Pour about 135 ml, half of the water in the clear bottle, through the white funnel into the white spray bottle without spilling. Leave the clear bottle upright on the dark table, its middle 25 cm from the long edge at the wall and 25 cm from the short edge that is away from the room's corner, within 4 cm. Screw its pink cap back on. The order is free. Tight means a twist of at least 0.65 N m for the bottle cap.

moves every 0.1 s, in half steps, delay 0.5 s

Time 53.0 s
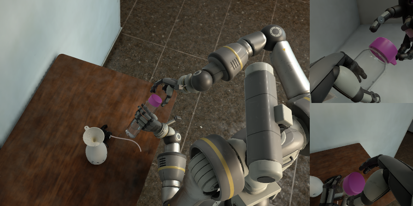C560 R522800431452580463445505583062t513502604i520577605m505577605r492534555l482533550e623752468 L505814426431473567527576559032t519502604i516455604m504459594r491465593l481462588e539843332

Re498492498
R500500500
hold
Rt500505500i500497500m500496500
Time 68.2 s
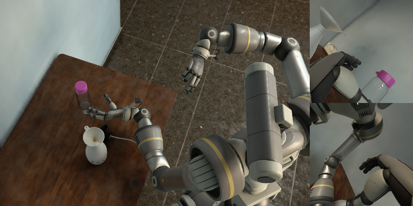C560 R548789438452580463498457410066t512500604i520579605m505579605r492534556l482533550e643771472 L461834443420484558554523581081t507517600i517411604m503410605r489410602l477412586e531840363

hold
hold
hold
hold
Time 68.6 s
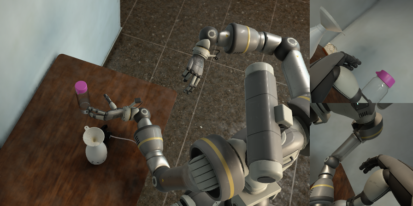C560 R548789438452580463498457410066t512500604i520579605m505579605r492534556l482533550e643771472 L461834443420484558554523581081t507517600i517411604m503410605r489410602l477412586e531840363

done
